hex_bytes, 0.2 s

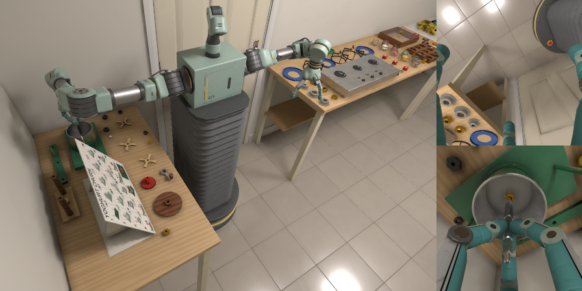R -614 936 975, 0 100 0, -54 0 -84, 4, tips 0 -11 146, 8 4 146, -9 5 146. L 511 826 1173, 0 100 -1, -85 0 -52, 142, tips 0 82 147, 71 -41 147, -71 -41 147. Base. Camera 1113, 5 73 68, 100 -7 0

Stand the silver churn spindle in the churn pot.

801800846800800800F75800800800800800800800800800800800800800800800000800800800800800800800800800800800800
